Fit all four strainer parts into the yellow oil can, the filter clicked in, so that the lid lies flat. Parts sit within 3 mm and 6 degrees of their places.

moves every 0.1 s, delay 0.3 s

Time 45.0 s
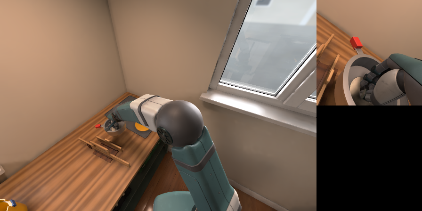C542 R436647366498600501431498573004t515537624i525555626m506555625e512550292 E504542

B502500507
B502500507
B502500507
B501500507
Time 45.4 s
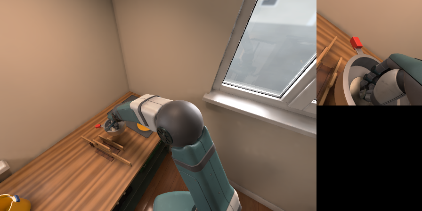C542 R436647366498600501431498573004t515537624i525555626m506555625e512550292 E504542

B501500506
B501500505
B502500504
B501500504
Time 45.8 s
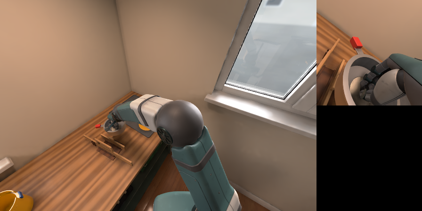C542 R436647366498600501431498573004t515537624i525555626m506555625e512550292 E504542

B501500504
B501500503
B501500503
hold
